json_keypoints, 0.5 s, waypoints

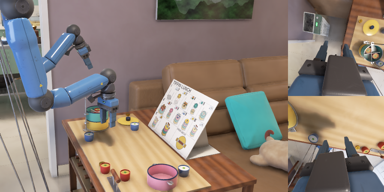R 445 -107 939, 0 1 -100, 40 -91 -1, 54. L 484 382 1108, 41 16 -90, 2 -99 -17, 51. Base. Camera 3 -1484 1539, 39 87 -31, 91 -40 3
{"right": {"points": [444.6, -108.4, 1059.2, 429.7, -73.1, 939.7, 459.5, -140.4, 938.7]}, "left": {"points": [435.7, 362.2, 1216.1, 485.2, 346.9, 1102.3, 483.6, 416.7, 1114.2]}, "base": [0.0, 0.0, 0.000]}

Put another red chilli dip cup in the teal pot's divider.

{"right": {"points": [435.8, -305.8, 1029.7, 437.9, -268.2, 909.9, 434.6, -341.8, 909.4]}, "left": {"points": [435.8, 361.7, 1216.2, 485.4, 346.5, 1102.3, 483.7, 416.3, 1114.3]}, "base": [0.1, -0.1, 0.000]}
